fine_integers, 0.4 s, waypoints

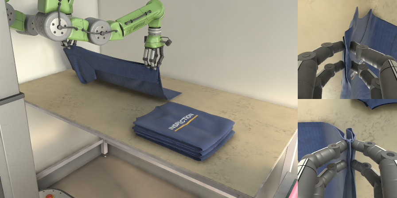R 507 -299 204, 0 0 -100, -100 0 0, 3, tips 18 -6 147, 18 14 146, -18 12 146, -18 -8 146. L 507 299 203, 0 0 -100, 100 0 0, 2, tips 18 8 146, 18 -11 146, -18 -11 146, -18 8 147. Base. Camera -619 -1100 631, 74 54 -40, 60 -80 2
50739,-29854,20350,-22250,22166,-18,331,1816,-576,14651,1842,1356,14574,-1842,1196,14597,-1842,-771,14645,50748,29918,20341,-22159,-22213,30,237,1840,755,14596,1842,-1082,14589,-1842,-1061,14627,-1842,805,14677,0,0,0

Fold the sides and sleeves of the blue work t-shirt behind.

49823,-29836,19804,-22220,22175,55,0,1831,1899,13179,1842,-1986,12642,-1842,-2215,12521,-1842,2626,12439,49802,29964,19784,-22153,-22213,-91,0,1834,-1634,13164,1842,2293,12494,-1842,2354,12476,-1842,-2819,12320,27,-3,-1
